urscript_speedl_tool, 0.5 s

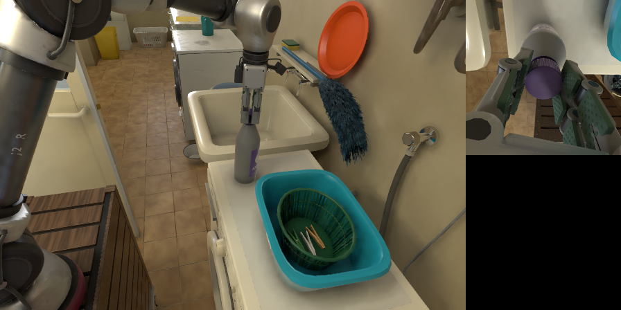R 62 364 631, -1 100 -1, -4 -1 -100, 35. Camera 615, 2 63 77, 100 -4 0

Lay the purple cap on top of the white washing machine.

speedl(in_tool([-0.001, 0.000, -0.054, 0.00, 0.00, 0.00]), a=5)
rq_move(255)
